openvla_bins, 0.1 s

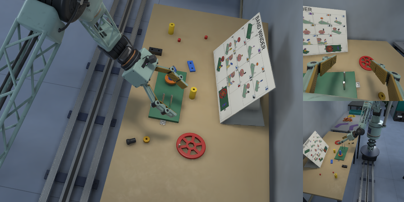R 104 -6 1498, 73 59 35, -34 75 -57, 140. Base. Camera 1331, 7 -59 -80

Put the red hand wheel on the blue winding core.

132 146 126 128 132 133 203 128 128 128
